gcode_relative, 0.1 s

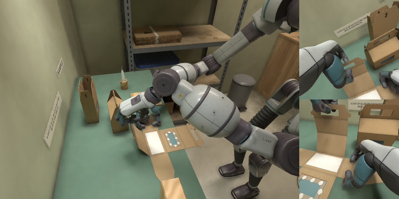R 763 -34 0, -3 51 -86, 100 3 -2, 20, tips 25 29 132, 26 85 133, 9 54 91. L 855 63 151, 4 -13 -99, -100 -4 -3, 5, tips 24 -40 134, 26 -77 136, 9 -54 92. Base. Camera 895 598 697, -16 -77 -62, -98 21 0

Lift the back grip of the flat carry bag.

T1 G91 G1 X0.0 Y0.0 Z0.0 A0.0 B0.0 C0.0 S22.0
T2 G91 G1 X0.0 Y0.0 Z0.0 A0.0 B0.0 C0.0 S5.8
T2 M100 (thumb) -0.5 -1.5 -1.2
